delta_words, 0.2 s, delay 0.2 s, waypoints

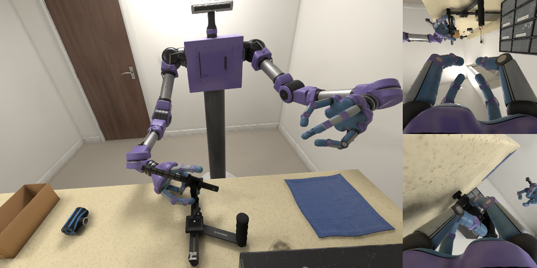R -73 554 459, 85 35 -40, 31 -94 -15, 87, tips 0 34 121, 11 0 179, 0 140 161, -28 0 179. L 312 310 461, -91 24 -33, 41 61 -67, 46, tips 0 33 179, 33 0 179, 0 -33 179, -33 0 179. Camera 600, -4 53 85, 100 8 0

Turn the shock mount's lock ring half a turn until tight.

R right 1 down 2 cw 9 open 1t500501501i488499493m500500499r514499494 L up 1 tipaway 0 open 1t500500500i500500500m500500500r500500500
